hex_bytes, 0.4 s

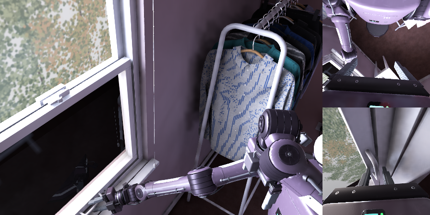R -290 1169 699, -92 38 -8, 39 88 -27, 34. L 254 620 437, 0 100 0, 17 0 -99, 110. Camera 2074, 1 64 77, 100 -1 0

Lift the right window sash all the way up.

8018077FF800800800FFF800800800800800800000
